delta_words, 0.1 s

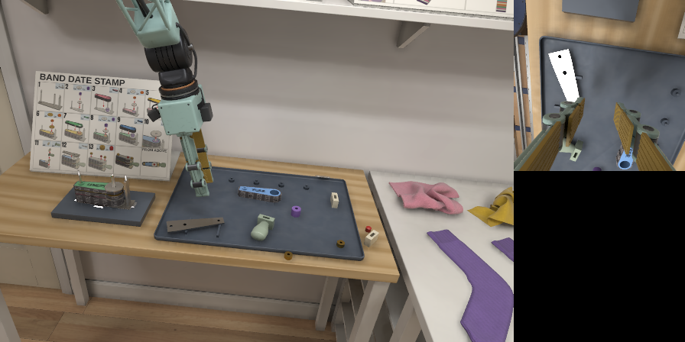R -98 543 832, 23 97 -2, 7 1 100, 53. Base. Camera 644, 4 52 86, 100 -8 0

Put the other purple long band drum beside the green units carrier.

R right 53 down 2 away 1 tipaway 1 tipleft 3
